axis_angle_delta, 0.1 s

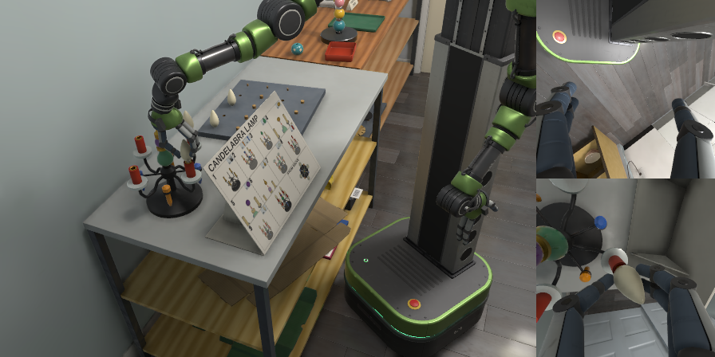R 766 -250 1014, -22 21 -95, -69 66 30, 29, tips 0 -24 146, 12 22 147, -12 23 147. L 20 222 665, -39 0 -92, -92 0 39, 126, tips 0 75 145, 12 -74 147, -12 -74 147. Base. Camera 1131 872 1810, -38 -68 -62, -84 53 -7

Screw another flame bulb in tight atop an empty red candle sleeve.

right position: -0.1 -0.1 0.0; rotation: -0.01 -0.01 -1.00 32.0; gripper: 1.2; thumb: 0.0 1.9 -0.8; index: 0.0 -1.5 -0.6; middle: 0.0 -1.5 -0.5
left position: 0.0 0.0 0.0
base: 0.0 0.0 0.0
